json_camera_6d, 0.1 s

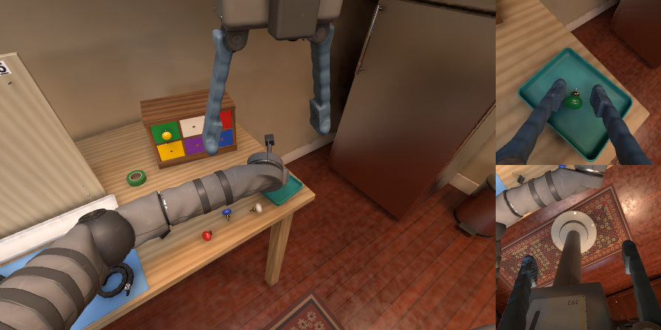R 24 -42 293, 0 71 70, 96 -19 19, 124. L 84 33 794, 19 6 98, 96 18 -20, 38. Camera 1430, 0 -71 -70
{"right": {"position": [0.024, -0.042, 0.293], "rotation": [-0.266, -0.674, 0.689, 0.964, -0.186, 0.191], "gripper": 0.124}, "left": {"position": [0.084, 0.033, 0.794], "rotation": [0.186, -0.982, 0.028, 0.965, 0.177, -0.195], "gripper": 0.038}}

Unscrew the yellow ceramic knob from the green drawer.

{"right": {"position": [0.024, -0.042, 0.293], "rotation": [-0.266, -0.674, 0.689, 0.964, -0.186, 0.190], "gripper": 0.124}, "left": {"position": [0.068, 0.004, 0.765], "rotation": [0.161, -0.987, -0.007, 0.973, 0.160, -0.164], "gripper": 0.041}}
